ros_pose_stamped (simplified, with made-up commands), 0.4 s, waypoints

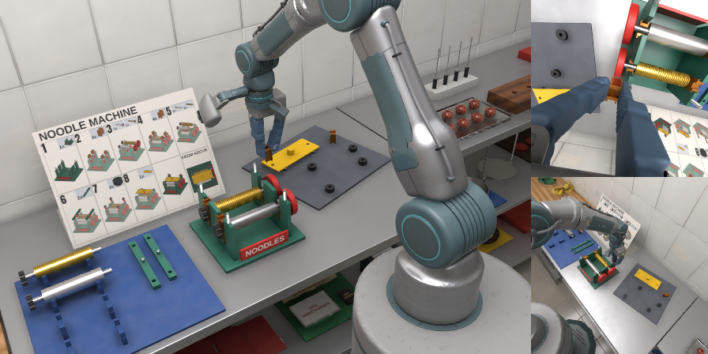R 575 -73 179, 1 -1 -100, 26 97 -1, 17. Base. Camera -326 705 928, 62 -54 -57, -68 -73 -5
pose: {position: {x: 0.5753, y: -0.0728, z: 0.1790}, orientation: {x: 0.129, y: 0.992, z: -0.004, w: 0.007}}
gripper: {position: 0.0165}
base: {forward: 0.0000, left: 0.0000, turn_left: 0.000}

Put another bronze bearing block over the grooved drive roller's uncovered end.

pose: {position: {x: 0.5626, y: -0.0439, z: 0.1792}, orientation: {x: 0.116, y: 0.993, z: 0.001, w: 0.001}}
gripper: {position: 0.0005}
base: {forward: -0.0001, left: -0.0002, turn_left: 0.000}
